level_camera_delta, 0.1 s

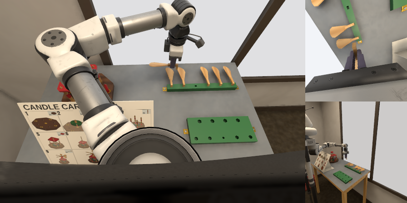R 89 480 470, -2 100 1, -9 1 -100, 9. Base. Head -2 60. Camera 658, 0 87 50, 100 0 0

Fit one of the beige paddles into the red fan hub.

R457486495500451501492 B500500500
